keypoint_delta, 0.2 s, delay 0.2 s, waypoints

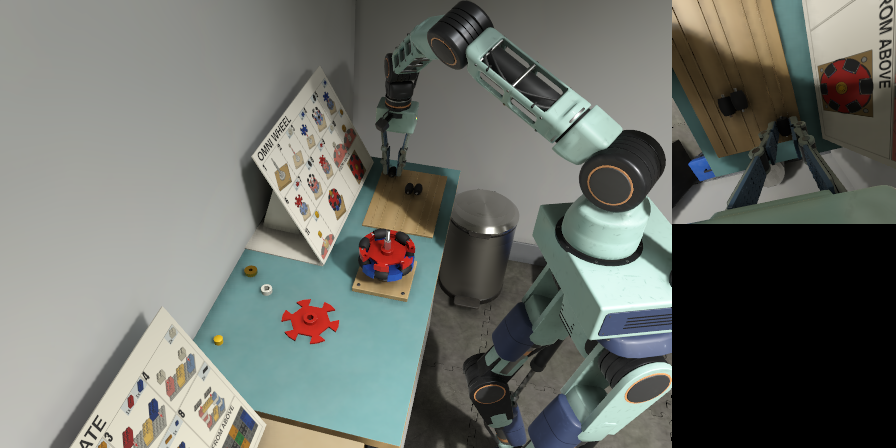R 151 961 1368, 0 100 0, -96 0 27, 21. Base. Camera 996, 0 65 76, 100 0 0

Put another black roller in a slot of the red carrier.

R500483485481501507522501496
